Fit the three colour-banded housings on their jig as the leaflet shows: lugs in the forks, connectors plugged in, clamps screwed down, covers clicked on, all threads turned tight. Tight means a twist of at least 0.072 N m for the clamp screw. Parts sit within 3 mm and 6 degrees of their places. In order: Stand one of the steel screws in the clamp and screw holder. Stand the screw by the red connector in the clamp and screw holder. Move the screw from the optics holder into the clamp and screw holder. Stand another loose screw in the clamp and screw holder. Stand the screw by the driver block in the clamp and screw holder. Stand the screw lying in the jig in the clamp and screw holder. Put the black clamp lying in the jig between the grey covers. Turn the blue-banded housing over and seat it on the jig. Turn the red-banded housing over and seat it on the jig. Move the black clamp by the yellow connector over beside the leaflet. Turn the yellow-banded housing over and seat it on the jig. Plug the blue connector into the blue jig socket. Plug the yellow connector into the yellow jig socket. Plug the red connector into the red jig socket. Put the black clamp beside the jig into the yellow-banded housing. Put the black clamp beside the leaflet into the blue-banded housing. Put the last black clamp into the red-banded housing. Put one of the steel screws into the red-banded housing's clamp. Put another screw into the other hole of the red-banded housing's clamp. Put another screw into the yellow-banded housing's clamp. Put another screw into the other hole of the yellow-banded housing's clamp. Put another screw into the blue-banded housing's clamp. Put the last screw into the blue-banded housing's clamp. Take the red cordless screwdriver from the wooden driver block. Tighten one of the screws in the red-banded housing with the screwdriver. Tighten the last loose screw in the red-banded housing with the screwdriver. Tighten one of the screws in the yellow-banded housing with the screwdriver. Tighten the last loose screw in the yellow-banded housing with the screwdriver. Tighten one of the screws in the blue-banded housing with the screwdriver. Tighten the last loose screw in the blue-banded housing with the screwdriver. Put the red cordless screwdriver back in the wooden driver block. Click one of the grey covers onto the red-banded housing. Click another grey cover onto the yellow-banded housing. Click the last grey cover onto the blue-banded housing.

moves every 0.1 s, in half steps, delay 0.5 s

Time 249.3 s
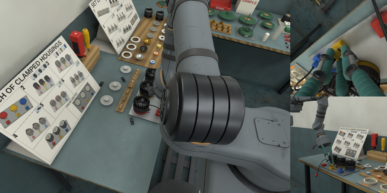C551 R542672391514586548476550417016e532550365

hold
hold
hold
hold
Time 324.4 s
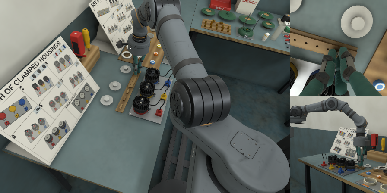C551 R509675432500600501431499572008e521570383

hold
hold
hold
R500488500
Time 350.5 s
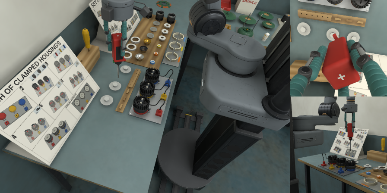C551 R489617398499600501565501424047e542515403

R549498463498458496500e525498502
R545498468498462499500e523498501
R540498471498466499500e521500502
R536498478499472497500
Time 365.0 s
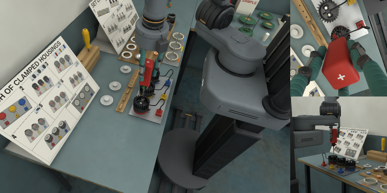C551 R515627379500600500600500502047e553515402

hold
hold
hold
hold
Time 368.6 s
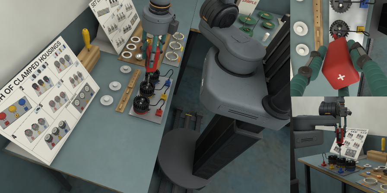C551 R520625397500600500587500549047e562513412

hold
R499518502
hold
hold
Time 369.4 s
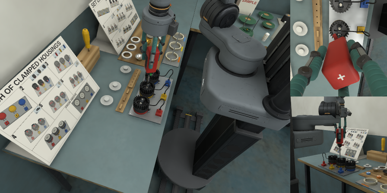C551 R520626397500600500587500549047e561513411

hold
hold
hold
hold
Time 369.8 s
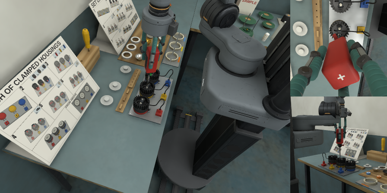C551 R520626397500600500587500549047e561513411

R502512501
R502510501
hold
hold
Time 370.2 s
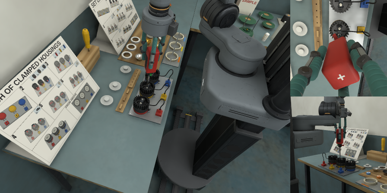C551 R520626397500600500587500549047e561513411

hold
hold
hold
hold
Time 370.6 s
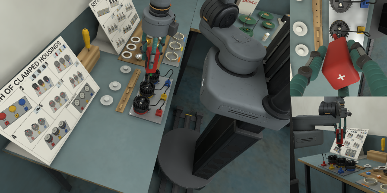C551 R520626397499600500587500549047e561513411

hold
hold
hold
hold
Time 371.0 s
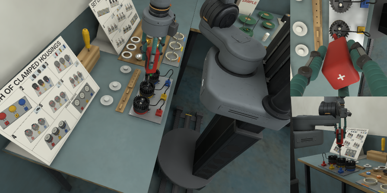C551 R520627397499600500587500549047e561513411

hold
hold
hold
hold
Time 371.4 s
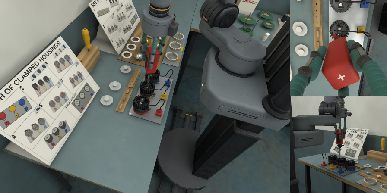C551 R520627397500600500587500549047e561513411

hold
hold
hold
R500506500
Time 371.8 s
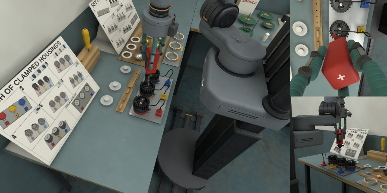C551 R520627397499600500587501549047e561513411

hold
hold
hold
R502508501
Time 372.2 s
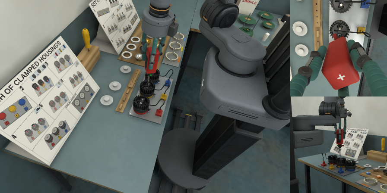C551 R520627397499600500587500550047e561513411

hold
hold
hold
hold
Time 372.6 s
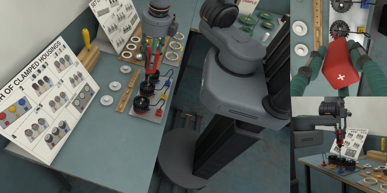C551 R520627397500600500586500551047e561513411

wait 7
R500504500500494500500
R500500500500484500500
R500498500500476500500
R500498500500476500500
R500496500500486500500
hold
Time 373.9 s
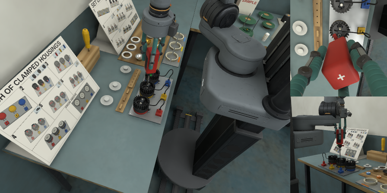C551 R520627397499600500586500551047e561513411

R500492500
R500488500
R498484499
R502482501500496500500
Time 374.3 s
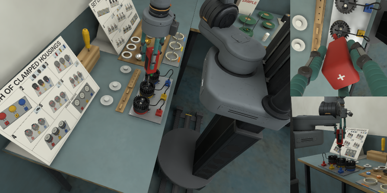C551 R520627397499600500577500564047e561513411

R504476512500478500500
R506474523500462500500
R508496524500458500500
R507520519500464500500
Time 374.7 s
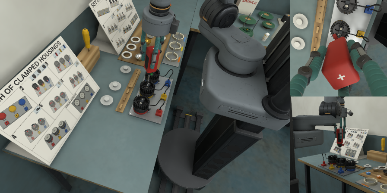C551 R520625397499600500576500564047e562513412

R502518508501478498500
R501504503
R500498500
hold
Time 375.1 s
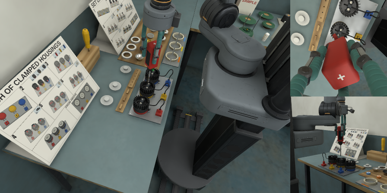C551 R521621399499600500566500575047e566512414

hold
R501502498
R503504499
hold
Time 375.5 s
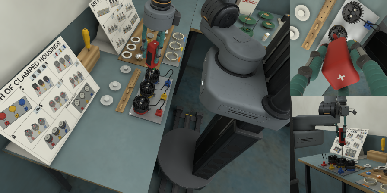C551 R521624402500600500551500586047e565512414

R502502501
R502506501
R500510500
R501510498499500502500
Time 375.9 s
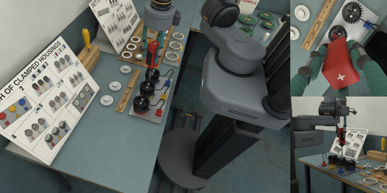C551 R521624402500600501551500586047e565512414

R503512499
R502514501
R500516500
hold
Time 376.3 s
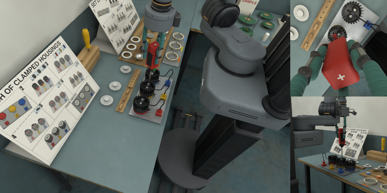C551 R522625402500600500551500586047e564513414

R500518500
hold
hold
hold
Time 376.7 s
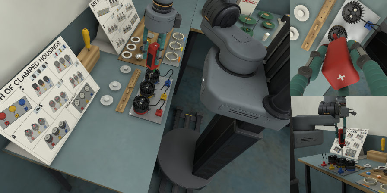C551 R522626402498600500551500586047e564513414

hold
hold
hold
hold
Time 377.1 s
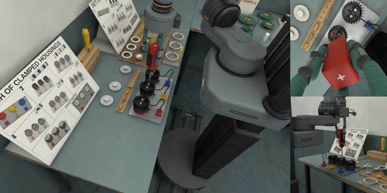C551 R522626402499600501551500586047e564513414

hold
hold
hold
R500512500
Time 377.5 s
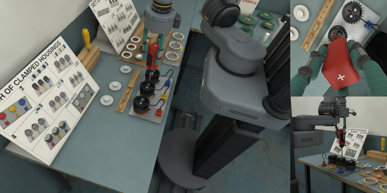C551 R522626402499600500551500586047e564513414

hold
R500510500
hold
hold
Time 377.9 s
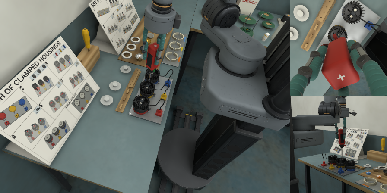C551 R522626402499600500551500586047e564513414

hold
hold
hold
hold
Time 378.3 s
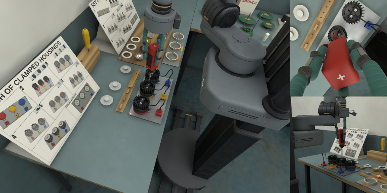C551 R522626402499600500551500586047e564513414

hold
hold
hold
hold
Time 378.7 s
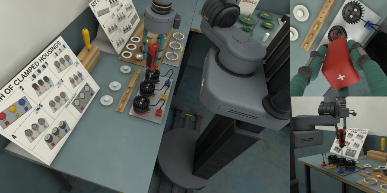C551 R522627402499600500551500586047e564513414

hold
hold
hold
hold
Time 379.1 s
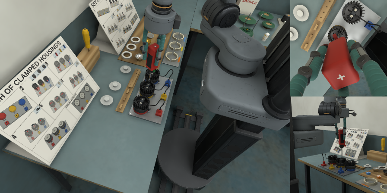C551 R522627402499600500551500586047e564513414

hold
hold
hold
R502508501
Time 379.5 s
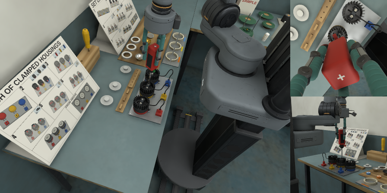C551 R522627402499600500551500586047e564513414

hold
hold
hold
hold
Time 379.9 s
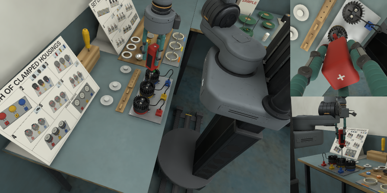C551 R522627402499600501550500586047e563513413

hold
hold
R500510500
hold
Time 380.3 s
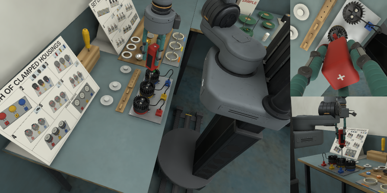C551 R522627402499600500549500587047e563513414

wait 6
R500506500498494499500
R500502500498482499500
R500500500500476500500
R501498498500476500500
R501498498500484500500
R500496500
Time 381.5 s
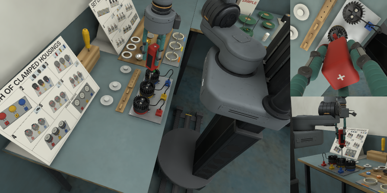C551 R522627402499600500549500587047e563513413

R500492500
R500488500
R500484500
R501482503
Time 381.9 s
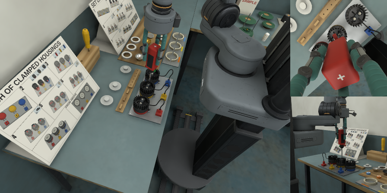C551 R522627402499600500534500594047e564513414

R505476518500508500500
R511470538500516500500
R518480564500518500500
R521496581500520500500
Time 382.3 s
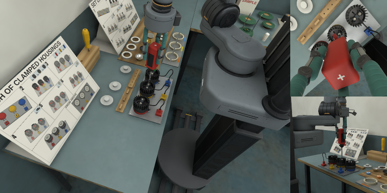C551 R522625402499600500533500594047e565512414

R518514564500518500500
R509526537501514498500
R505520515
hold
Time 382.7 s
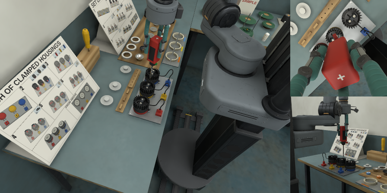C551 R524620410499600500541500591047e572512417

R500498500502502501500
hold
R501498498500500500500
hold
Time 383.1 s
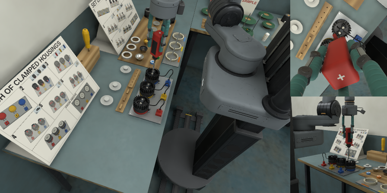C551 R527624420500600500551500586047e572512420

R500500500
R499502502
R499504502
R500504500
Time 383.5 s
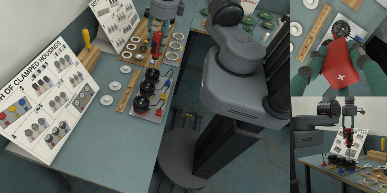C551 R527624420499600500551500586047e572512420

R500506500
R500508500
R500510500
R500512500
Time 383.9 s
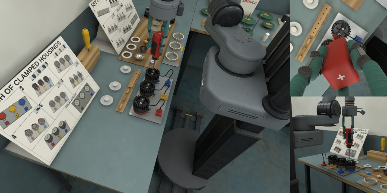C551 R526625420499600500551500586047e571512420

R500514500
R500516500
hold
R500518500
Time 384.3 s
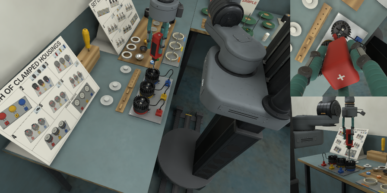C551 R526626420500600500551500586047e570512420

hold
hold
hold
hold
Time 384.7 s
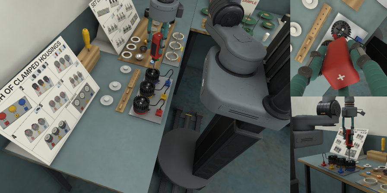C551 R526626420499600501551500586047e570512420

hold
hold
hold
hold
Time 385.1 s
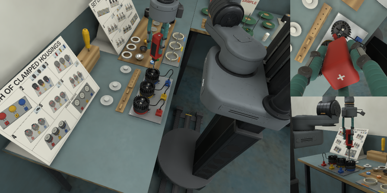C551 R526626420499600501551500586047e570512420

hold
hold
R499512502
hold
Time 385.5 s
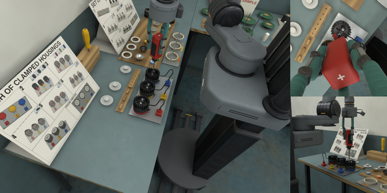C551 R526626420499600501551500586047e569512420

R500510500
hold
hold
hold
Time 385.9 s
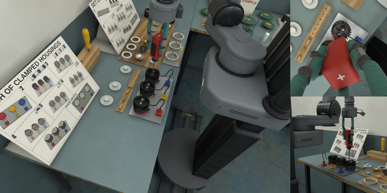C551 R526626420500600501551500586047e569512420

hold
hold
hold
hold
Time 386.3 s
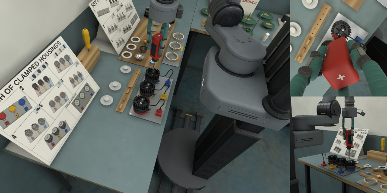C551 R526627420499600501551500586047e569512420

hold
hold
hold
hold
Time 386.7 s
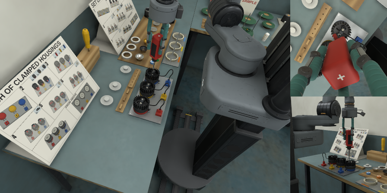C551 R526627420500600501551500586047e569512420

hold
hold
hold
R500506500
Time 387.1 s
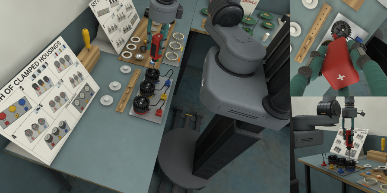C551 R526627420499600501551500586047e569513420

hold
hold
hold
R500508500
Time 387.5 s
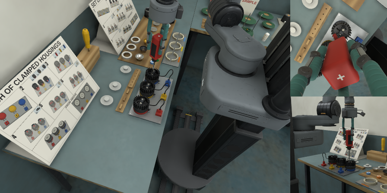C551 R526627420499600501551500586047e569513420

hold
R500508500499506502500
hold
hold
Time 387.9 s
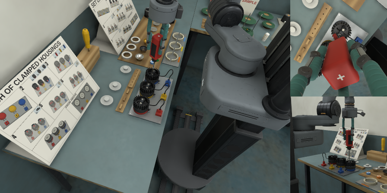C551 R526627420500600501549500587047e569513420

hold
R500510500
hold
hold
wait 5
